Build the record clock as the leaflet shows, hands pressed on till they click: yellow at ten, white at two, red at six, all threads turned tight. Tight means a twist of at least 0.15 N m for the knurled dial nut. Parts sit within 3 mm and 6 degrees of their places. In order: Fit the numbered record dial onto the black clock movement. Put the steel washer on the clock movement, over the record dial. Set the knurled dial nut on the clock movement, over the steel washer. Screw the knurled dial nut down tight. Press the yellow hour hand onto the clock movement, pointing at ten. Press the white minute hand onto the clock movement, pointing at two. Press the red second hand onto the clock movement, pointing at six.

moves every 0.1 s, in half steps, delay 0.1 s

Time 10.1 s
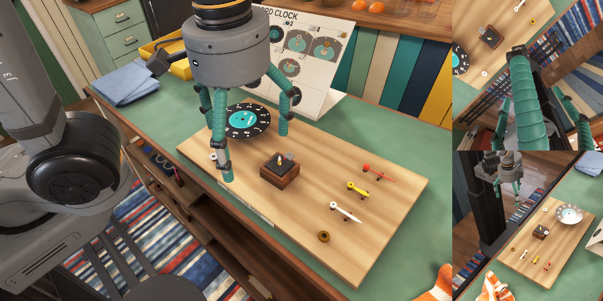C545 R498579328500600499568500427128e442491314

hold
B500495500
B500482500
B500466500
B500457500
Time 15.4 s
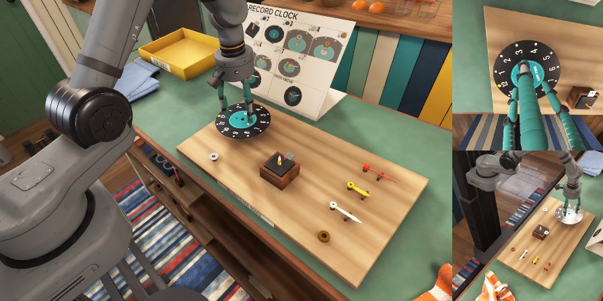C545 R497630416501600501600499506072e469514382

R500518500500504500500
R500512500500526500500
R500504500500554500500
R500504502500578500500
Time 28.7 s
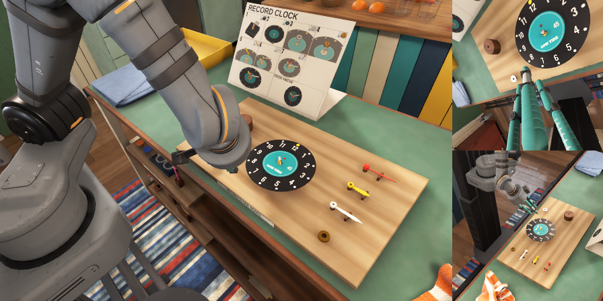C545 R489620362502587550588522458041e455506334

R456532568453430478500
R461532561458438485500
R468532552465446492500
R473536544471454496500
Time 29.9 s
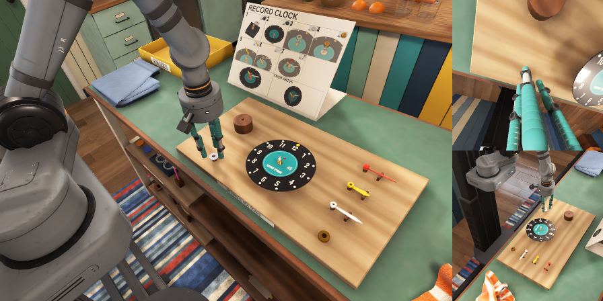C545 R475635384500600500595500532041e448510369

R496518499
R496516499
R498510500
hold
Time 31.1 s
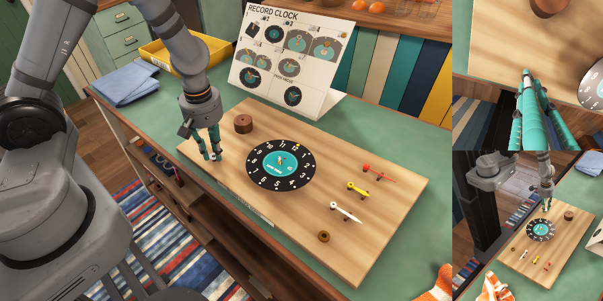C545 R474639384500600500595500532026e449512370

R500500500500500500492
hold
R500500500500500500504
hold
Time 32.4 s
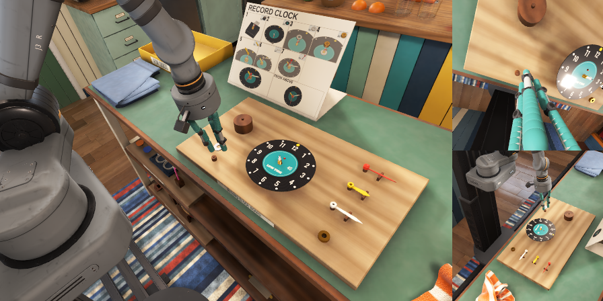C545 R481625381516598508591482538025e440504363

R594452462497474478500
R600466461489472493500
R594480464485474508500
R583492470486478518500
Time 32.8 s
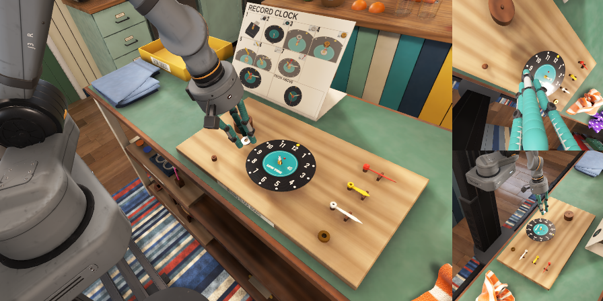C545 R501616372526596508579474555025e441500356

R569500475489482524500
R558504481491484525500
R544506484493488523500
R531506490494494519500
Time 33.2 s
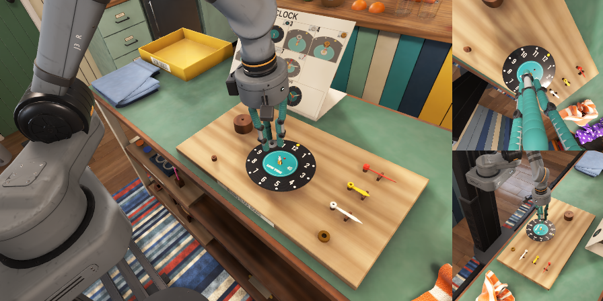C545 R515616367507600502574494567025e461505356

R513502494497498510500
hold
hold
R498500502
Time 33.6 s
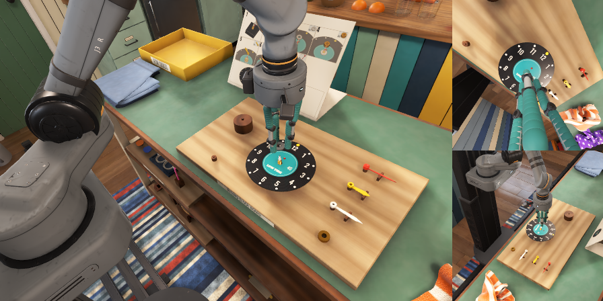C545 R518616365500600500573500569025e470508356

hold
hold
hold
R500500500
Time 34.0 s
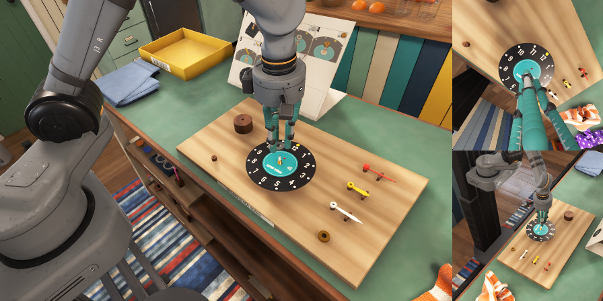C545 R518616366500600500573500569025e470508356

R502502502
hold
R500500500
hold
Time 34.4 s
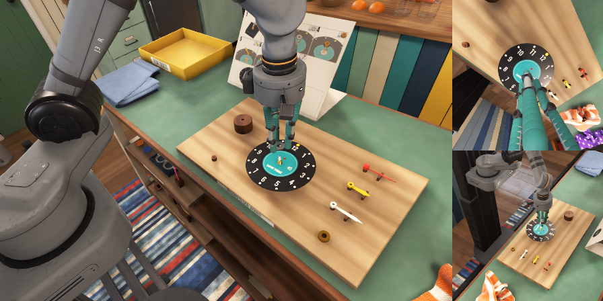C545 R518617366500600500573500568025e470509356

R500510496
R503530490
R502542488
R503540492
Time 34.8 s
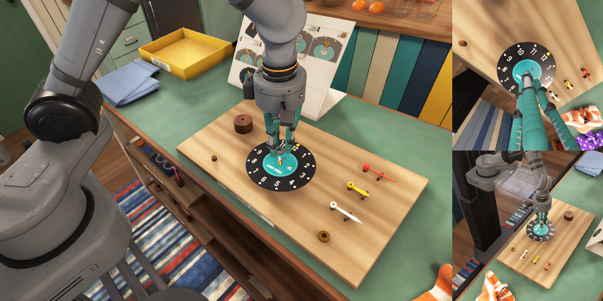C545 R518621365500600500573500569025e472510356

R500528496
hold
R500502500
hold
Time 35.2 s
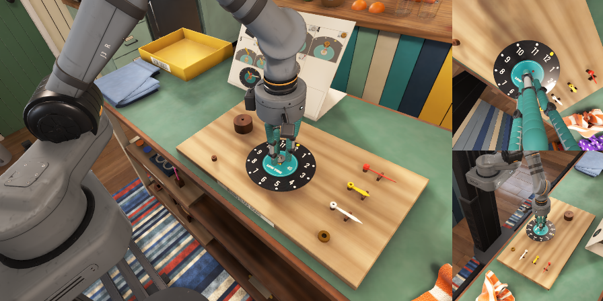C545 R518626364500600500573500568025e474513356

hold
hold
hold
R498498500
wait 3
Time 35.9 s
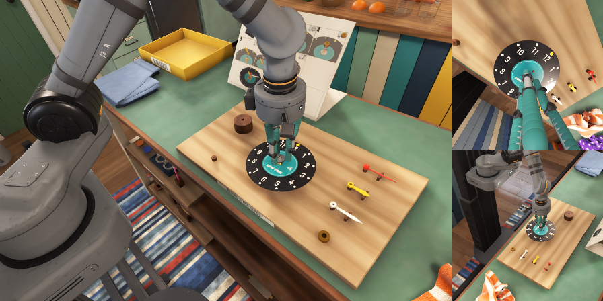C545 R518626364500600500573500568025e474512356

hold
R502504500
R500506500
R500508500
R500510500
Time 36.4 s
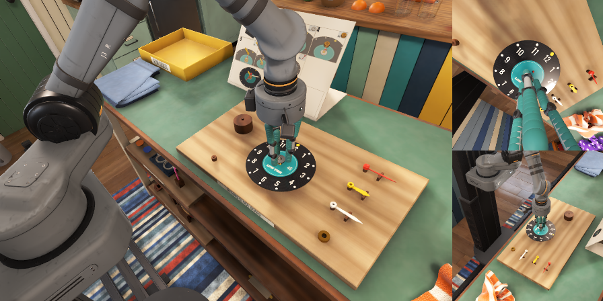C545 R518626364500600500573500569025e474513356

R500510500
R500510500
R500512500
R500508500
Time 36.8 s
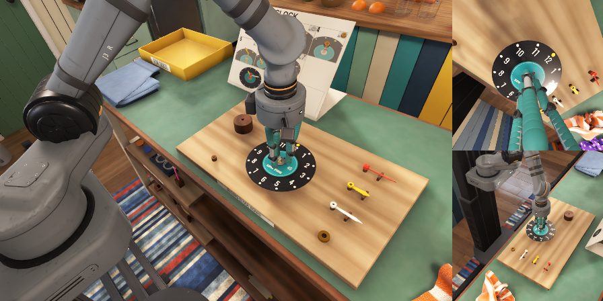C545 R518629364500600500573500569025e475514356

hold
R500500500
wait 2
R500500500500498500510
hold
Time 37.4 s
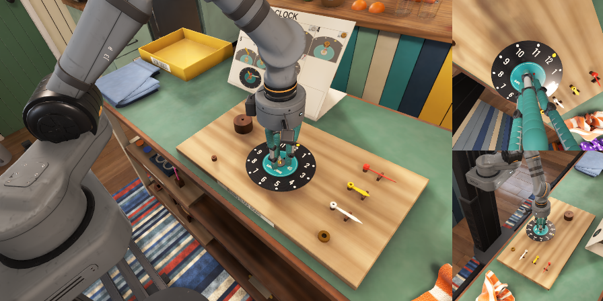C545 R518630364500600500573500569025e476515356

R500498500500500500500
hold
hold
hold
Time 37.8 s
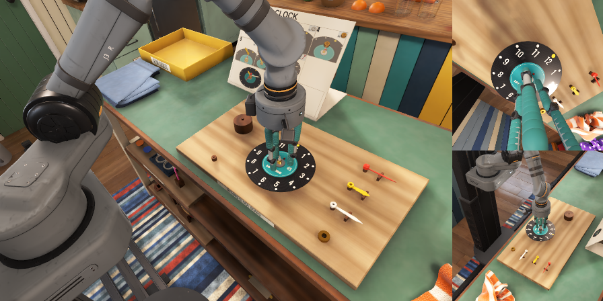C545 R518629364500600500572500569036e476514356

R500486500
R500464500
R501450490501500492503
R507452473501502478500e441468483
R511466458502504468500
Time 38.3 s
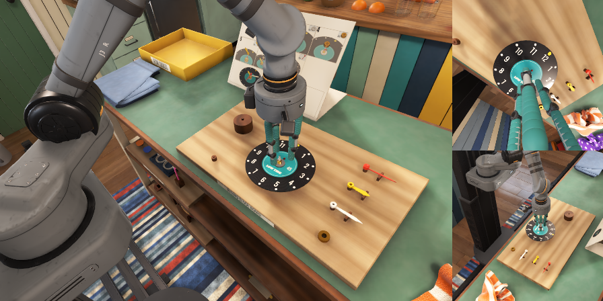C545 R519623363503600500572498569036e472510355

R514482450503504461500
R524496433501506462500
R533506411498510470500
R540516396496512484500
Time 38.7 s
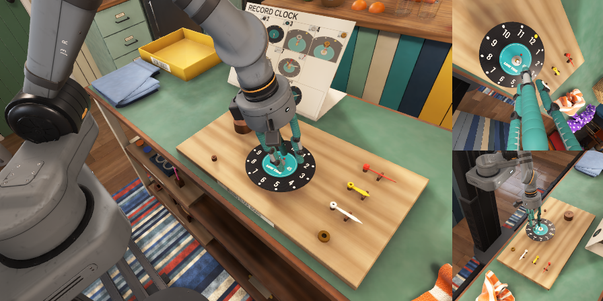C545 R522618352529596502571477566039e459505349

R543528394494512503500
R543534406497510521500
R537536423502508532500
R529538440504506536500
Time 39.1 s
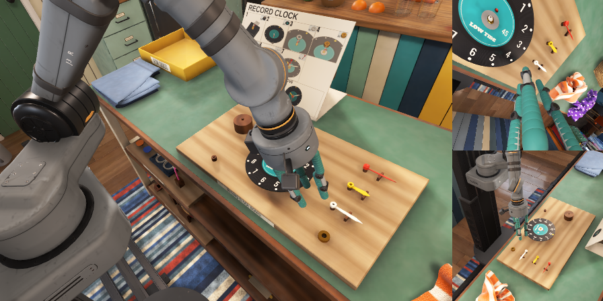C545 R530623330529596497577479561039e469509339

R522542451504504536500
R516544466504502530500
R510544481502502518500
R505532493
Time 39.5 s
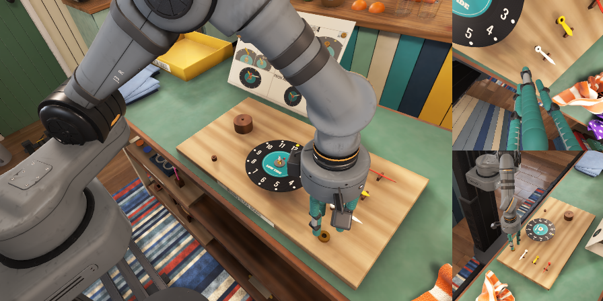C545 R535632319503600500582498557039e490519330

R500514498500500500500
hold
hold
hold
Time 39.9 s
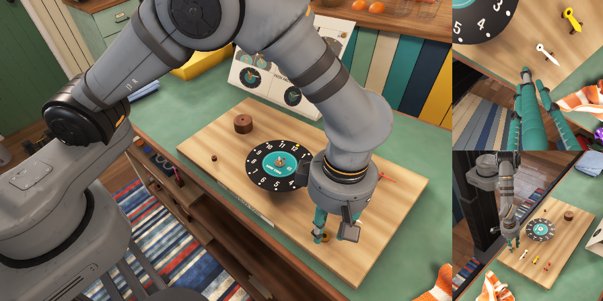C545 R536637318500600500582500557039e494522328

R498508500
R496518500
R496522500
R498518500
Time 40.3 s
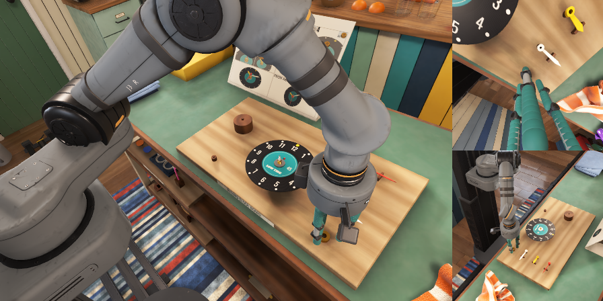C545 R535639318500600500582500557039e494523328

R498510500
hold
R500500498
R500500498500500500461
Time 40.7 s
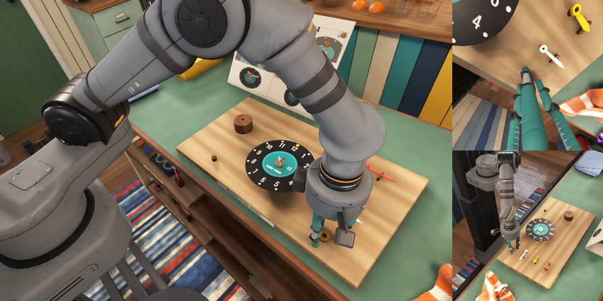C545 R535641318500600500582500557039e495525328

hold
hold
hold
hold
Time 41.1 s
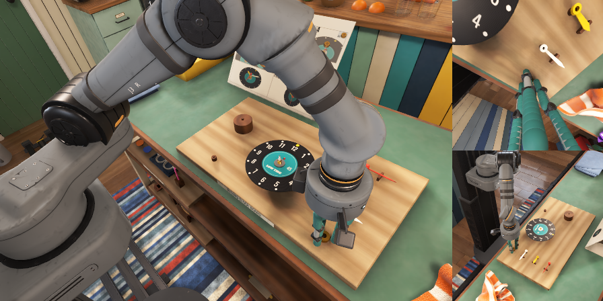C545 R535641318500600500582500557023e495525328

hold
hold
hold
hold
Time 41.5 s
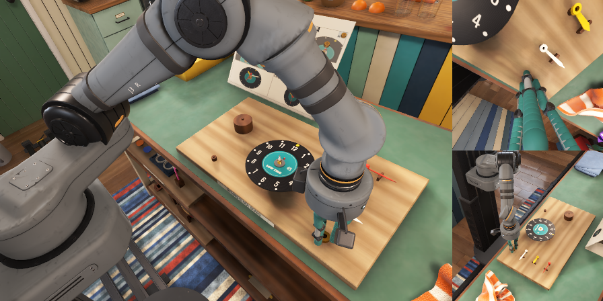C545 R535641318500600500582500557022e495525328

hold
R500476504500500498500
R497450508499498492500
R487440524497492478500e423452530
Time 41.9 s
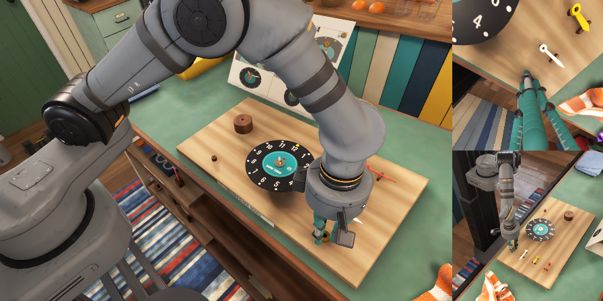C545 R535639318501600500582499557021e494523328

R477440543494486467500e395446545
R469438558491480461500
R466440569491476463500
R462448583493466475500
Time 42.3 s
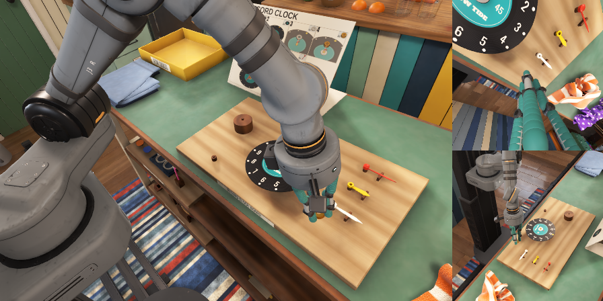C545 R531626327524597498574484565021e473511336

R458456600495458489500
R459470608493456507500
R463484605491458525500
R473498588493466537500
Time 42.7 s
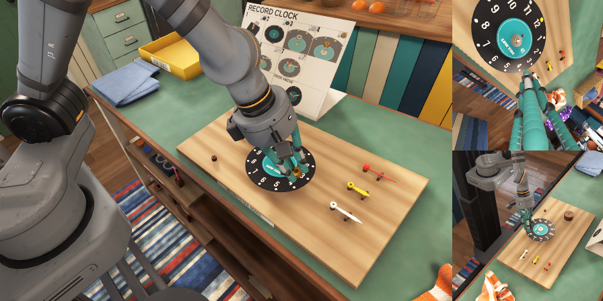C545 R522616347534594501550481584021e456504347

R480504569495474543500
R486506548496482537500
R490506531497488527500
R494504517500496514500
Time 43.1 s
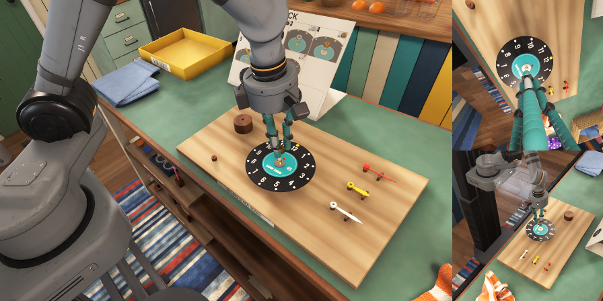C545 R517616363507600500535498594021e466506354

R499500504
hold
R500500498500500500500
R502504500
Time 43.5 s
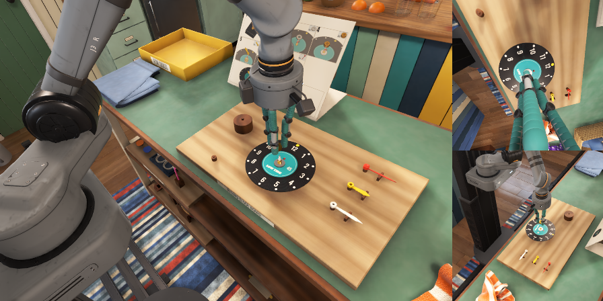C545 R517616365500600500533500594021e469508355

R506518497
R509534493
R509540493
R506536497
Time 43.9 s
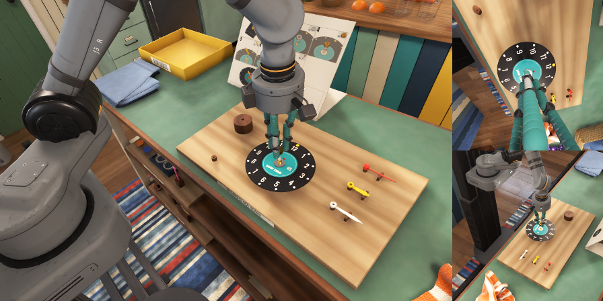C545 R518620364500600500533500594021e472510356

R502520500
R498506500
hold
hold
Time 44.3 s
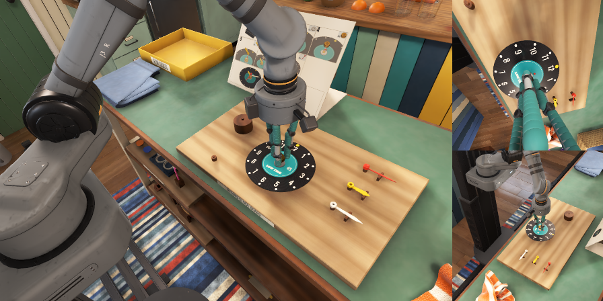C545 R518625364500600500533500594021e474512356

hold
R500502500
R500504500
R500506500
R500506500
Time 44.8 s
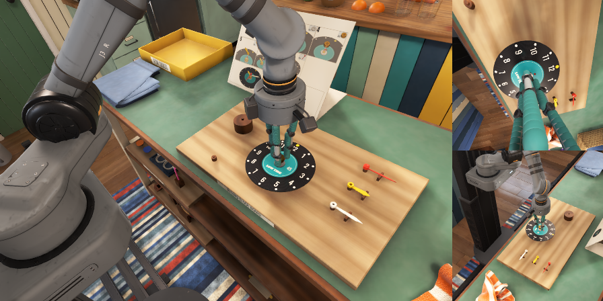C545 R518626364500600500533500594021e474512356

R500506500
R500506500
R500504500
R500504500
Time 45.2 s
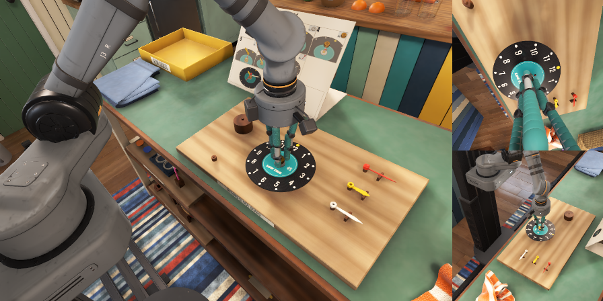C545 R518627364500600500533500594021e475513356

hold
hold
R500504500500550500500
R500504500500600500500e492512501
R500504500500618500500
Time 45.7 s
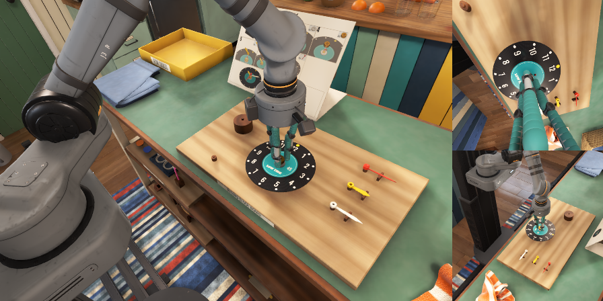C545 R518627364500600500546500589021e475513356

R500504500500620500500
R500504500500620500500
R500504500500620500500
R500504500500620502500
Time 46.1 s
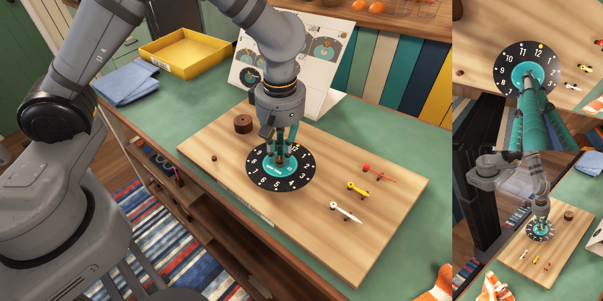C545 R518627364500600500598500521021e473515356

R500504500500622502500e496514500
R500504500500622500500
R498504500500622500500
R500504500500620502500
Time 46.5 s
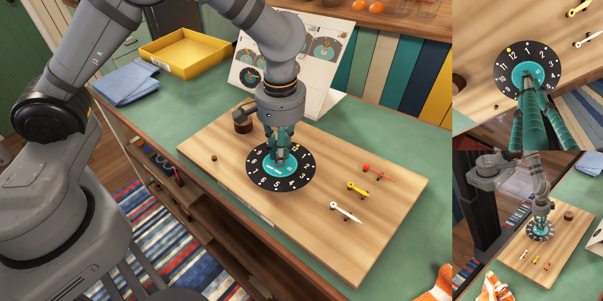C545 R518627364500600500577500436021e472517356

R500504500500620502500
R500504500502622500500
R498504500502622500500e494514499
R498504500500620502500
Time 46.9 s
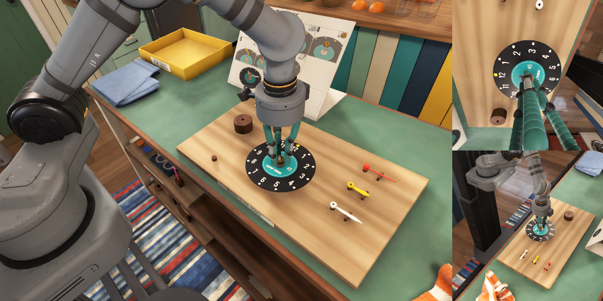C545 R518627364500600500498500400021e471518356

R498504500500620502500
R498504500502622500500
R498504500502622500500
R498504500502620502500
